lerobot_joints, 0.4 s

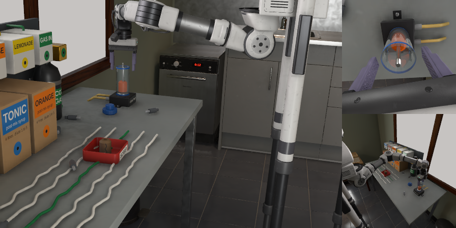R joints -16 103 98 83 76 84 20, 766 -250 156, 0 0 -100, 100 8 0, 78. Torso joints 630. Base. Camera 269 1542 547, 15 -94 -30, -98 -17 4
{"j1.pos": -16.0, "j2.pos": 103.1, "j3.pos": 97.6, "j4.pos": 83.4, "j5.pos": 76.1, "j6.pos": 84.2, "j7.pos": 19.5, "grip.pos": 71, "t1.pos": 630.4, "forward.pos": 0.0, "left.pos": 0.0, "turn_left.pos": 0.0}

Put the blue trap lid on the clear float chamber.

{"j1.pos": -20.3, "j2.pos": 107.2, "j3.pos": 94.8, "j4.pos": 83.1, "j5.pos": 72.2, "j6.pos": 87.6, "j7.pos": 13.7, "grip.pos": 71, "t1.pos": 630.4, "forward.pos": -0.1, "left.pos": -0.1, "turn_left.pos": 0.0}
